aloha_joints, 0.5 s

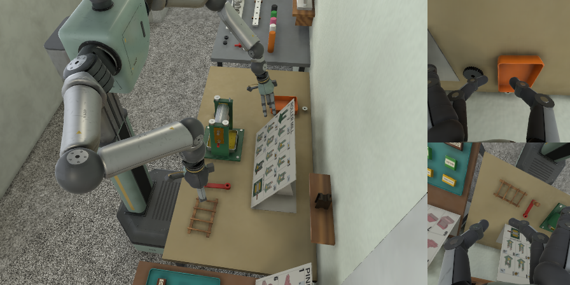R joints 109 73 -120 125 -77 -3 22, 392 -369 327, 0 0 -100, -46 89 0, 36, tips 0 -28 145, 23 102 129, 0 26 147, -23 102 129. L joints 69 41 -114 71 -32 -13 28, 624 327 91, 35 -1 -94, 3 100 0, 39, tips 0 29 145, 23 -102 129, 0 -27 147, -23 -102 129. Torso joints 920. Base. Camera 570 -893 1277, -13 61 -78, 99 16 -5
[1.212, 0.711, -1.989, 1.232, -0.553, -0.235, 0.487, 0.31, 0.000, 0.029, 0.145, 0.023, -0.102, 0.129, 0.000, -0.027, 0.147, -0.023, -0.102, 0.129, 1.895, 1.278, -2.094, 2.178, -1.346, -0.047, 0.391, 0.29, 0.000, -0.028, 0.145, 0.023, 0.102, 0.129, 0.000, 0.026, 0.147, -0.023, 0.102, 0.129, 0.920, 0.000, 0.000, 0.000]

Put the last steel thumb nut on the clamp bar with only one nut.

[1.208, 0.701, -1.987, 1.214, -0.554, -0.227, 0.485, 0.31, 0.000, 0.029, 0.145, 0.023, -0.103, 0.129, 0.000, -0.028, 0.147, -0.023, -0.102, 0.129, 1.892, 1.267, -2.093, 2.168, -1.343, -0.043, 0.392, 0.29, 0.000, -0.028, 0.144, 0.023, 0.102, 0.129, 0.000, 0.026, 0.146, -0.023, 0.102, 0.130, 0.920, 0.026, 0.007, 0.000]
